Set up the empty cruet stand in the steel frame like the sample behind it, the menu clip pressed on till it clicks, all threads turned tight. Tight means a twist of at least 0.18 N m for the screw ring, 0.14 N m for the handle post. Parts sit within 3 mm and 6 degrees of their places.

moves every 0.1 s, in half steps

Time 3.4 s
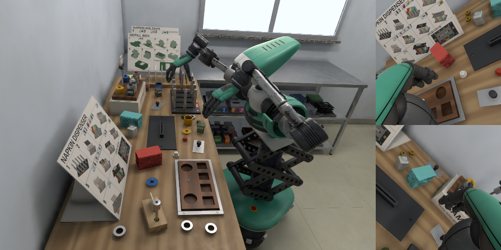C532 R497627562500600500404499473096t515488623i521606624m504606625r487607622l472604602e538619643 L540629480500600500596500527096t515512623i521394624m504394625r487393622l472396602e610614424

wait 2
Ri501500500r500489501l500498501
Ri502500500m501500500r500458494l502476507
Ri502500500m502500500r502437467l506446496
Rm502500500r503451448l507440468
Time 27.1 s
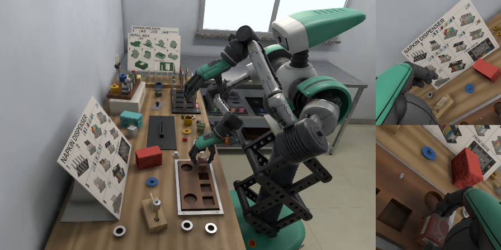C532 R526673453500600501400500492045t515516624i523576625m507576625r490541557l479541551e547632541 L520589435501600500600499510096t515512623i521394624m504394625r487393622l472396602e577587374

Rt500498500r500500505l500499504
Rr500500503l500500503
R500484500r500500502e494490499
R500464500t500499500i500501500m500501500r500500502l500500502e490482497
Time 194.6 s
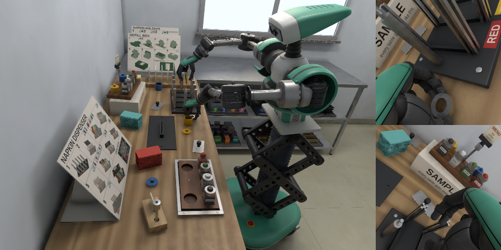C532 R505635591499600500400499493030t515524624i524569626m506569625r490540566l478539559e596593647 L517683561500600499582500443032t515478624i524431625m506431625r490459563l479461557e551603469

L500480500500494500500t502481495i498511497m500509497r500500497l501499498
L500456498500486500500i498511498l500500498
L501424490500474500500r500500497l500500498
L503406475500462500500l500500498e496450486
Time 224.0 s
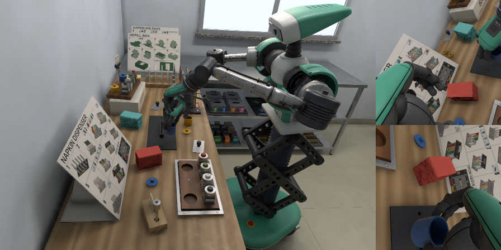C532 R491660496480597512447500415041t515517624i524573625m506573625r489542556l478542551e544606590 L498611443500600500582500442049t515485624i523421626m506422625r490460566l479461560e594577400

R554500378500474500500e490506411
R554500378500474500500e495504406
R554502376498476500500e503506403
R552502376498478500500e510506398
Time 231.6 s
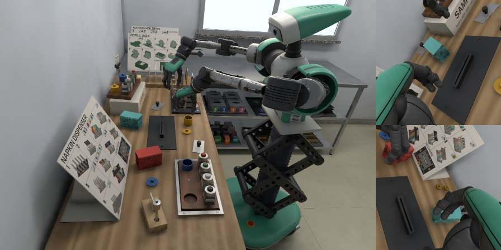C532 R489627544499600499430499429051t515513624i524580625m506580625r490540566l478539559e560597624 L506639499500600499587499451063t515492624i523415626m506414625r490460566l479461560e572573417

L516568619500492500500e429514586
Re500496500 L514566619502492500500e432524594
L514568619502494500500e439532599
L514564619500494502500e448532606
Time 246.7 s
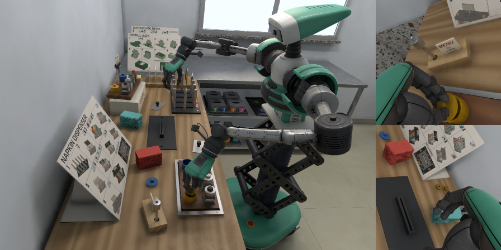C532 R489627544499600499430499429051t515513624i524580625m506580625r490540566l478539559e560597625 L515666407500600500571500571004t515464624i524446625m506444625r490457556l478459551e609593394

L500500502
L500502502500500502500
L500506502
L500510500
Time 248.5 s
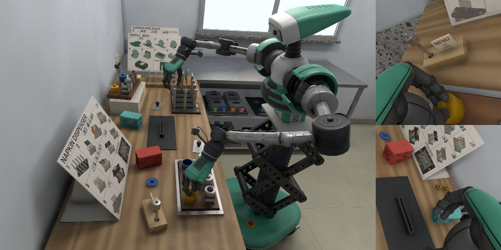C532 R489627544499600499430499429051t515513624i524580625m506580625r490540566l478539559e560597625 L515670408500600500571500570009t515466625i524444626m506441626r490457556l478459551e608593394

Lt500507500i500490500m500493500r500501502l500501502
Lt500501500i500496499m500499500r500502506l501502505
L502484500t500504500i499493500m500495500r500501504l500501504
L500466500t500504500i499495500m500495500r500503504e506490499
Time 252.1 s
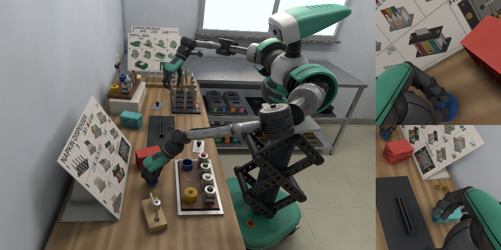C532 R489627544499600499430499429051t515513624i524580625m506580625r490540566l478539559e560597625 L478678429501600499597500526005t514465624i524446626m506444625r490460561l479460555e575595411

L561448536500510500500t502490497i498506498m500505498r500500497l500500498
L587446549500512500500l500500498e564468455
L601446559500514500500t502488496m500505497r500499497l500499498
L605452562500516498500t502487496i498508497m499506497
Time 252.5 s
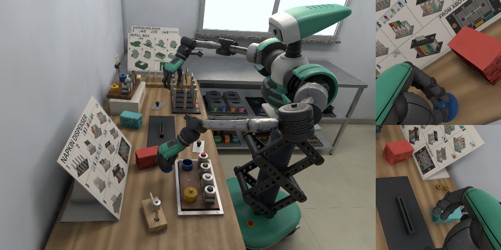C532 R489627544499600499430499429051t515513624i524580625m506580625r490540566l478539559e560597625 L493668438499600499598501518005t515465624i524446626m507444625r490460558l479460552e587589402

L601460561500516498500t502486496l500499499
L581476549502512498500r499499499l500499499
L559496534502506498500
L531516520500504498500r500498499
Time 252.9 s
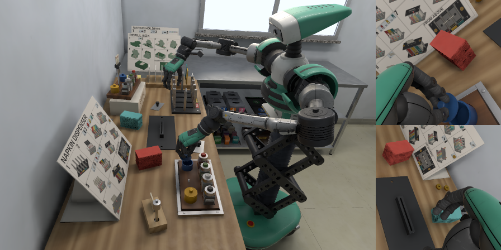C532 R489627544499600499430499429051t515513624i524580625m506580625r490540566l478539559e560597625 L509662448499600500599501510004t515465625i524446626m506444625r490459557l478459551e597590397

L513528508
L502522502
hold
hold
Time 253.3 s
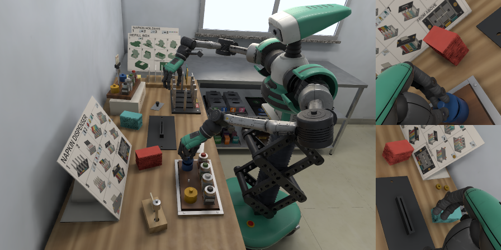C532 R489627544499600499430499429051t515513624i524580625m506580625r490540566l478539559e560597625 L512666449500600499600500509004t515465625i524446626m506444625r490457556l478459551e597591397

hold
hold
L500500500502500500500
L500500500504500499500e500492500
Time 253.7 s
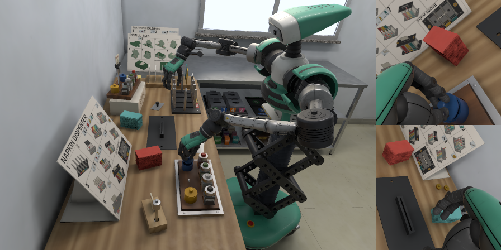C532 R489627544499600499430499429051t515513624i524580625m506580625r490540566l478539559e560597625 L512666449500600500600500509004t515465625i524446626m506444625r490457556l478459551e597591397

L500502498506500501500
L498506500
L500510500
L500512500
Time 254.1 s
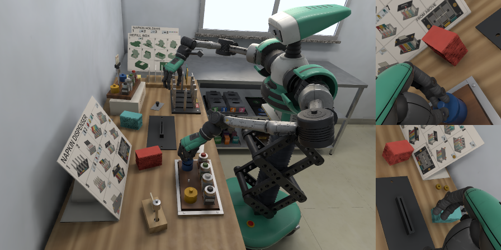C532 R489627544499600499430499429051t515513624i524580625m506580625r490540566l478539559e560597625 L512668449499600502600500509004t515465625i524446626m506444625r490457556l478459551e597590397

L500512500
L500508500
hold
L502500500
hold
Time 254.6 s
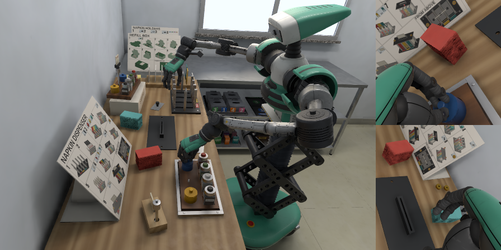C532 R489627544499600499430499429051t515513624i524580625m506580625r490540566l478539559e560597625 L512669449499600502600500509004t515465625i524446626m506444625r490457556l478459551e597591397

Lt503487496
Lt501494498i499504499m500503499
L500500500502502500500t500501500i500499500m500499500
hold
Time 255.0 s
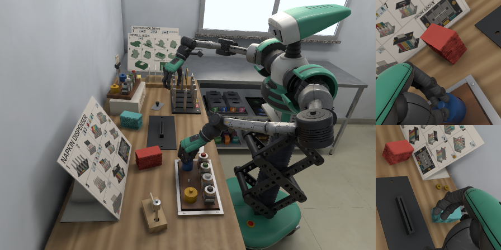C532 R489627544499600499430499429051t515513624i524580625m506580625r490540566l478539559e560597625 L512669449500600503600500508006t514466625i525446626m506444625r490457556l478459551e597591397

L500500500500502500500t500501500i500498500m500498500
Lt500502500i500498500m500498500
Lt500503500i500497500m500497500
Lt500507500i499489499m500492500r500502503l501502502
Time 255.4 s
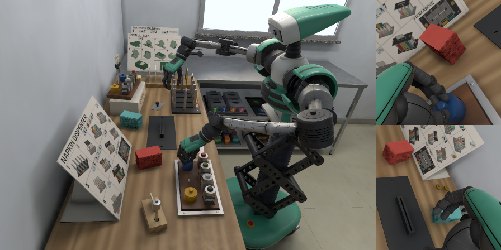C532 R489627544499600499430499429051t515513624i524580625m506580625r490540566l478539559e560597625 L512670449500600503600500508011t514468625i525443626m506441625r490457556l478459551e597591397

Lt501505500i499491499m500493500r500502506l500502505
L500492500t501500500i499497500m501498500r500501504l500502505
L500474500500498500500t500503500i500496500m501496500r500500502
L497458492500496500500t500508500i500491500m500491500r500500502
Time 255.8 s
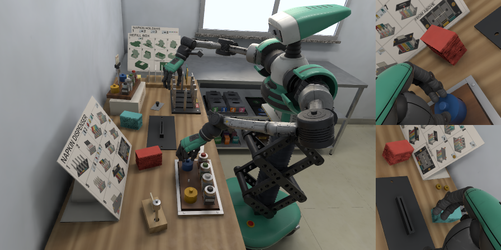C532 R489627544499600499430499429051t515513624i524580625m506580625r490540566l478539559e560597625 L512668449500600503600500508022t515472625i524435626m506435625r490459561l478461556e598591397

L490452473500494500500t500510500i500490500m500490500l501500502
L480454444498492500500i500493500r500500502
L468460412498488500500r499500502
L461466388500484500500l500500502
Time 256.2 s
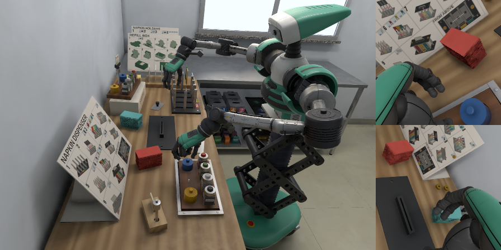C532 R489627544499600499430499429051t515513624i524580625m506580625r490540566l478539559e560597625 L509659441499600502599501513041t515481625i524425626m506425625r490459563l479461558e602589396

L457470377500482500500r500500502e514490496
L457472377498480498500
L455472377498480498500
L455476377498480498500r500501501
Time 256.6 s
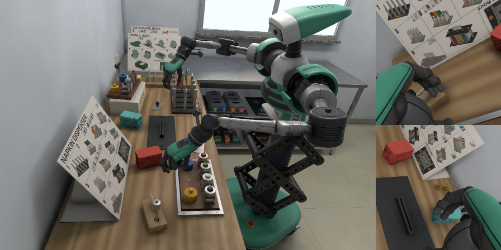C532 R489627544499600499430499429051t515513624i524580625m506580625r490540566l478539559e560597625 L500653416500600502597500526042t515482625i524425626m506425625r490459565l479461559e603588396

L455474377496480501500
L457476381496480501500
L461480390498484500500
L467488410498490500500e462494515
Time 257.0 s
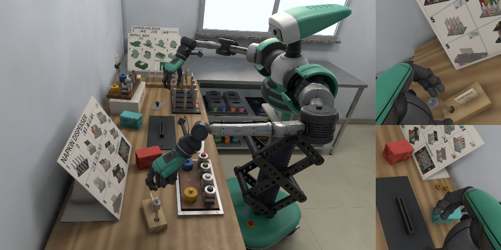C532 R489627544499600499430499429051t515513624i524580625m506580625r490540566l478539559e560597625 L490648389501600501592499540042t515482625i524425626m506425625r490460566l479461560e596587398

L480500440498494500500e471496512
L490506469e483502506
L496506488498498500500e494502503
Le500498502
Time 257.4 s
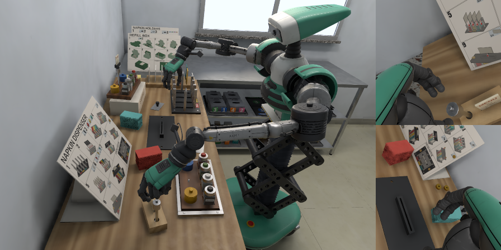C532 R489627544499600499430499429051t515513624i524580625m506580625r490540566l478539559e560597625 L487649380501600500591499542042t515482625i524425626m506425625r490460566l479461560e592587400

hold
hold
hold
L500510502
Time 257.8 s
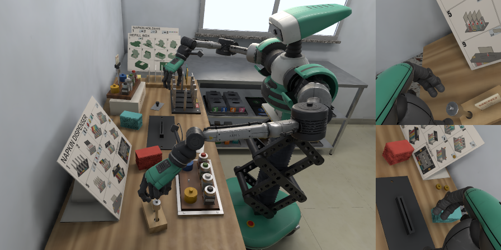C532 R489627544499600499430499429051t515513624i524580625m506580625r490540566l478539559e560597625 L487649380501600500591499542042t515482625i524425626m506425625r490460566l479461560e592587400

L500522502
L500538502
L500546500t500496500i500503500m500503500
L500542500t500494500i500506500m500505500
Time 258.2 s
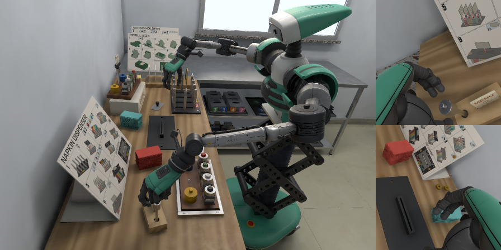C532 R489627544499600499430499429051t515513624i524580625m506580625r490540566l478539559e560597625 L487656380501600500591499542041t515481625i524425626m506425625r490460566l479461560e591589400

L502532500t500494500i500506500m500505500
L502516500t500494500i500506500m500505500
Lt500495500i500506500m500505500
Lt500495500i500506500m500505500
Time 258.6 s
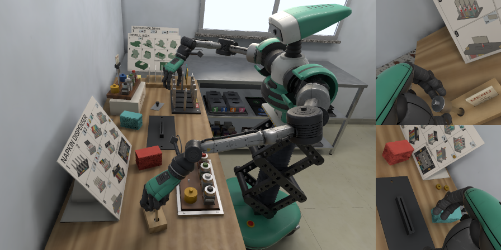C532 R489627544499600499430499429051t515513624i524580625m506580625r490540566l478539559e560597625 L487660380501600500591499542026t515474625i524433626m506432626r490460566l479461560e590590400

Lt500495500i500506500m500506500
Lt500495500m500506500
L500500500t500497499i500502499m500501499
Lt501490497i499505498m500503498r500500499l500500499
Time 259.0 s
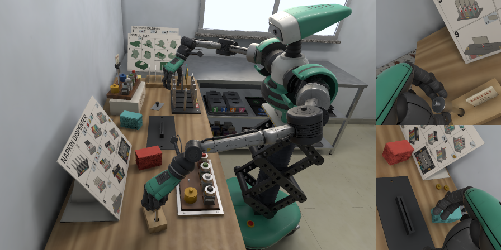C532 R489627544499600499430499429051t515513624i524580625m506580625r490540566l478539559e560597625 L487660380501600500591499542020t515472625i524437626m506437626r490460566l479461560e591590400

Lt501483495i499508498m500506497r500500497l501500497
Lt502479493i498510497m499509496
Li498511497r500500497l501499497
L500496500r500500497l501500497
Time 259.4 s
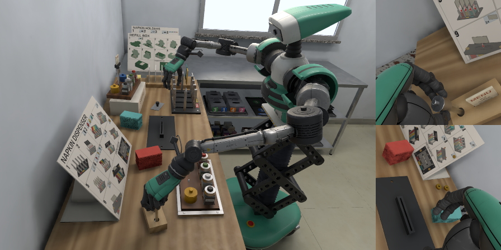C532 R489627544499600499430499429051t515513624i524580625m506580625r490540566l478539559e560597625 L487660380501600500591499542018t515470624i524437626m506436625r490460563l479461557e590590400

L500478500t502481494r500500497l500500498
L500454500500498500500i498511496m500509497r500500497l500500498
L500416502500488500500
L503388506500476500500r500499497l500499498e508460499
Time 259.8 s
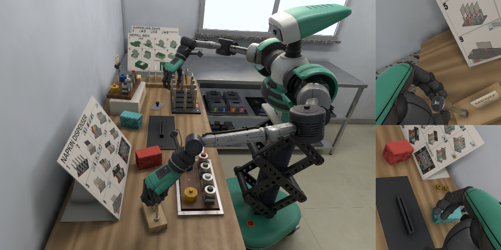C532 R489627543499600499430499429051t515513624i524580625m506580625r490540566l478539559e560597625 L487652380501600500589499545018t515470624i524437626m506437625r490460559l479461554e592588400

L513388522500468500500
L524412545500460500500
L540452573500450500500r499499499l500499499
L551488596500444498500
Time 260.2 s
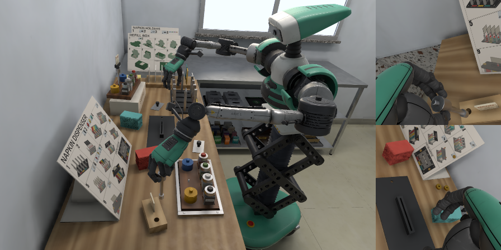C532 R489627544499600499430499429051t515513624i524580625m506580625r490540566l478539559e560597625 L491634389500600500573500568018t515470624i524437626m506437625r490459557l479460552e595582399

L559516607500440498500
L559526609500438498500r500499499l500499499e476488513
L559536609500438498500e461486522
L559538609500442498500e451488527
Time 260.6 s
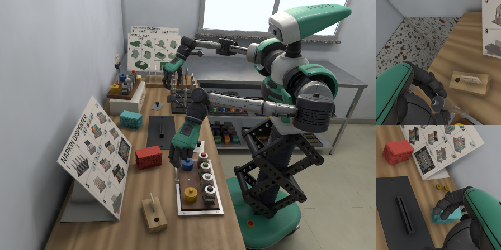C532 R489627544499600499430499429051t515513624i524580625m506580625r490540566l478539559e560597625 L502637408499600500543500590018t515470624i524437626m506437625r490458556l478458551e592580401

L556544601500450498500e451498527
L548544586500460498500e457502526
L532546554502476498500
L513538524502488498500
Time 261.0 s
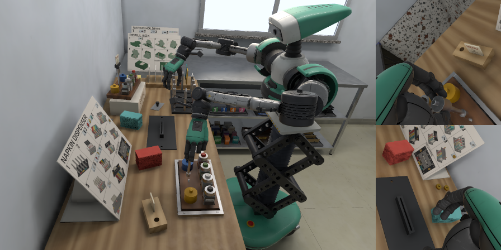C532 R489627544499600499430499429051t515513624i524580625m506580625r490540566l478539559e560597625 L513647427499600499511501599018t515470624i524437626m506437625r490458556l478458551e584580405

L505526505502494498500
hold
hold
hold
hold
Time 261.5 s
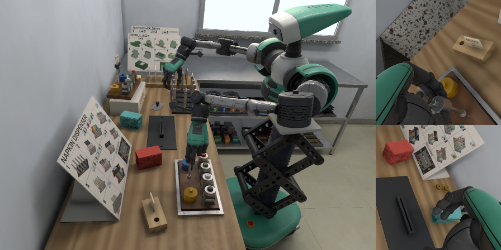C532 R489627544499600499430499429051t515513624i524580625m506580625r490540566l478539559e560597625 L513650428500600500508500600018t515470624i524437626m506437625r490458556l478458551e582581406

hold
L500500500
L500504500
L500506502
L500508500498500498500
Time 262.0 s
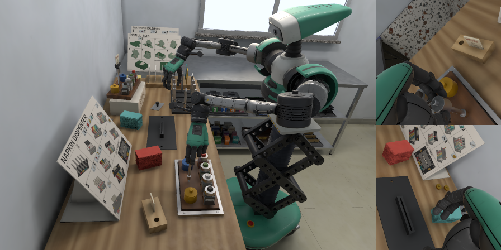C532 R489627544499600499430499429051t515513624i524580625m506580625r490540566l478539559e560597625 L513651428500600500508500600018t515470624i524437626m506437625r490458556l478458551e582582406

L500510500
L502512500
L502510502
L502510502
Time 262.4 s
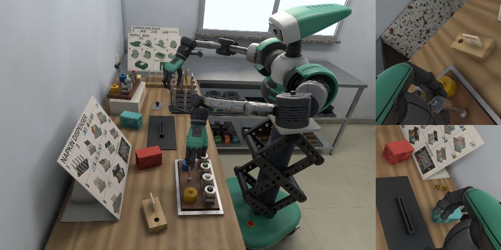C532 R489627544499600499430499429051t515513624i524580625m506580625r490540566l478539559e560597625 L513654428501600499508501600018t515470624i524437626m506437625r490458556l478458551e581582407

hold
hold
L500500500500508500500
L500500500502544500500
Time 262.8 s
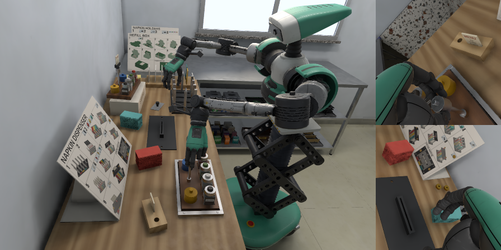C532 R489627544499600499430499429051t515513624i524580625m506580625r490540566l478539559e560597625 L513655428501600499510501599018t515470624i524437626m506437625r490458556l478458551e582583406

L502500500502584502500e571500456
L502500500500608502500
L502500500500612502500
L502500502500612500500
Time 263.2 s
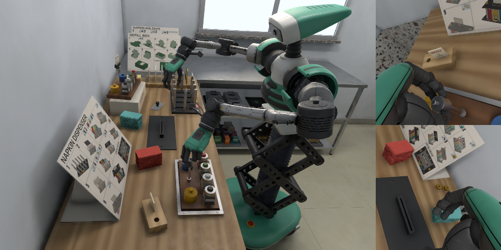C532 R489627544499600499430499429051t515513624i524580625m506580625r490540566l478539559e560597625 L513655428500600499563500578018t515470624i524437625m506437625r490458556l478458551e598585397

L502500500500610502500
L502500500500604502500
L504500499502596502500
L502500500502590502500t501481494m500509496r500499500
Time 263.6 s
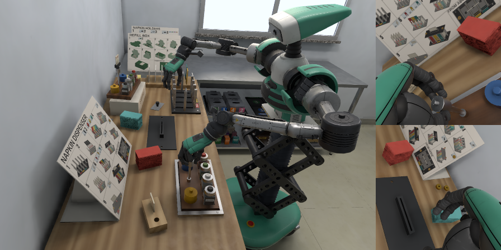C532 R489627543499600499430499429051t515513624i524580625m506580625r490540566l478539559e560597625 L514655428500600499599500513018t515470624i524437625m506437625r490458556l478458551e613591393

L502500500502586502500
L502500498500584500500
L502500498500584500500
L500500498502584500500
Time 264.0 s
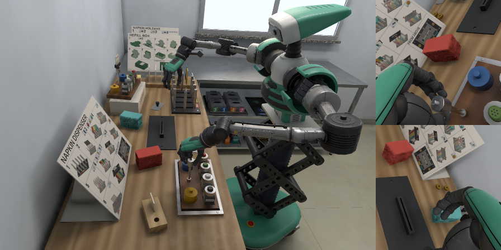C532 R489627544499600499430499429051t515513624i524580625m506580625r490540566l478539559e560597625 L514655428500600499585500447018t515470624i524437625m506436625r490457556l478458551e613591393

L500500498502588500500
L500500498502598500500
L500500498502608500500
L500500498500612500500
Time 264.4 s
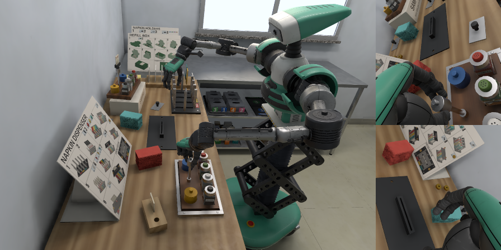C532 R489627544499600499430499429051t515513624i524580625m506580625r490540566l478539559e560597625 L514655428500600501533501405018t515470624i524437626m506436625r490457556l478458551e599590397

L500500498500614500500e396500549
L500500500500614500500
L498500500500612498500e400498568
L498500500498612498500
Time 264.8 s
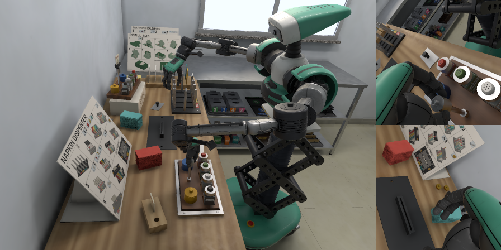C532 R489627544499600499430499429051t515513624i524580625m506580625r490540566l478539559e560597625 L514655428499600502464501407018t515470624i524437625m506436625r490457556l478458551e579591407

L500500500498612498500e425490569
L500500500498614498500
L498500500498600498500t500488497i499507498m500506498
L500500500498562498500t500497500i500502500m500501500
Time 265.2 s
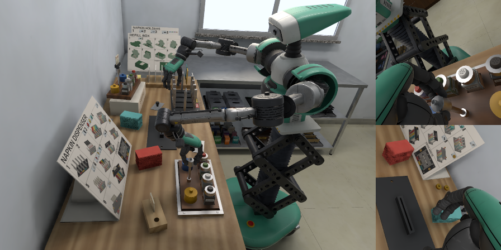C532 R489627544499600499430499429051t515513624i524580625m506580625r490540566l478539559e560597625 L513655428501600502406501467018t515470624i524437625m506436625r490457556l478458551e567589419

Lt500501500i500499500m500499500
Lt500501500i500499500m500499500
L500500500498488498500t500501500i500498500m500498500
L500500500498446500500t500502500i500497500m500497500e510502485
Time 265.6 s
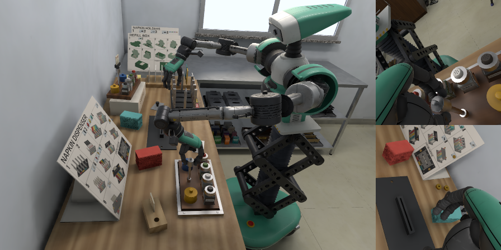C532 R489627544499600499430499429051t515513624i524580625m506580625r490540566l478539559e560597625 L513655428501600501403502474022t515472625i524435626m506434626r490457556l478458551e567589420

L502500500500408500500t500507500i500493500m500493500r500501502l500501501
L502498498500388500500r500502504l501503503
L504498497502386500500t500504500m500497500r500501503l500501504e566502436
L504498497502386500500r500501506l500501503
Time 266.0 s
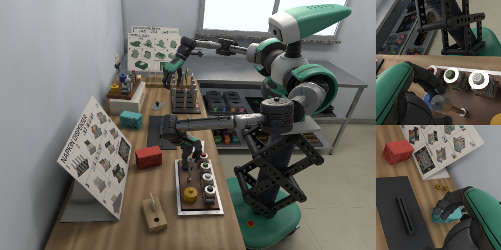C532 R489627543499600499430499429051t515513624i524580625m506580625r490540566l478539559e560597625 L513655428501600500444501417035t515478625i524429626m506428626r490459559l478460554e576590410

L504498499502388500500l500499504e594494435
L502496502502388502500r500501505l501501504
L502498502502386502500r500500502l501501504
L502498502502386502500r500500502e605500457
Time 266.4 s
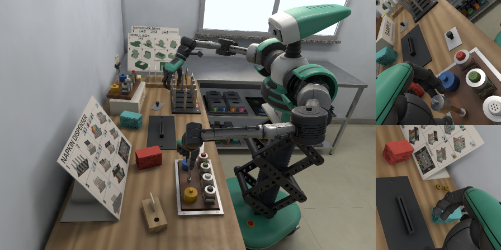C532 R489627544499600499430499429051t515513624i524580625m506580625r490540566l478539559e560597625 L514655428500600500519500402035t515479625i524428626m506428626r490460565l479461558e595590398

L502498502502390500500
L503496504502400502500
L500498502500408502500
L500498502500414502500
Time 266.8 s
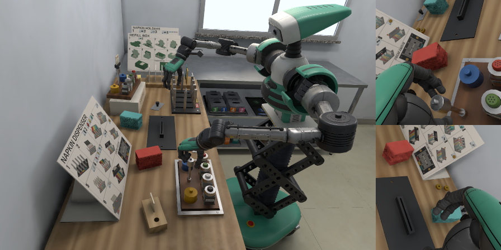C532 R489627544499600499430499429051t515513624i524580625m506580625r490540566l478539559e560597625 L514655428500600500580500439035t515479625i524428626m506428626r490460566l479461560e611591393

L500498502500416502500
L501498504500416500500
L501498504500414500500
L498498502498410500500
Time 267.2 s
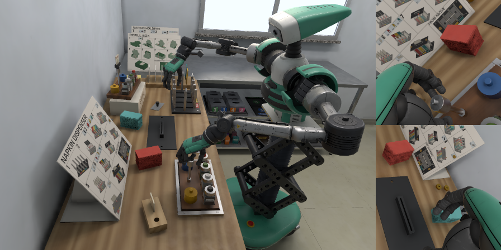C532 R489627544499600499430499429051t515513624i524580625m506580625r490540566l478539559e560597625 L514655428500600500600500495035t515479625i524428626m506428626r490460566l479461560e615592393

L498498500498402500500
L496498501498394500500
L496500501498390500500t500496499i500503499m500501499
L498500500498388498500t501490498i499505499m500504499r500500499l500500499e396474536
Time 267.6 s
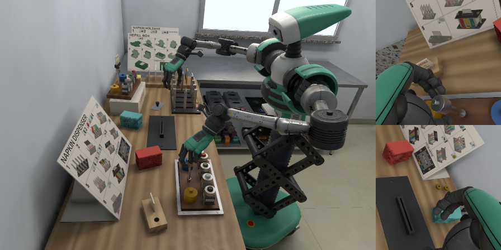C532 R489627544499600499430499429051t515513624i524580625m506580625r490540566l478539559e560597625 L513655428499600500578500563034t515478625i524429626m506429625r490460566l479461560e602589396

L500500500500386498500t500497500i500502500m500501500r499500500l500499500
L500496500498386498500t501493498i499503499m500503499r500500499l500499499
L500500502497412496500t501488497i499506499m500506498r500500497l501500497
L500498502497454496500t500502500i500499500m500501500r500500501l500500501
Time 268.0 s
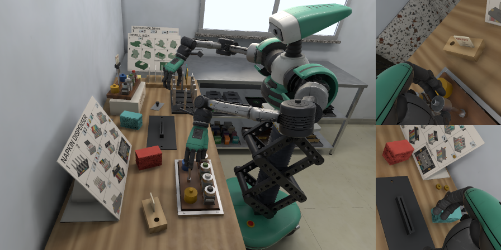C532 R489627544499600499430499429051t515513624i524580625m506580625r490540566l478539559e560597625 L513655428499600500520501598024t515471623i523433625m506432624r490460565l479460559e584587404

Lt500506501r500500501
Lt500507502m500497502r500500502l500500502
Lt500503501m500499501
Lt500500501
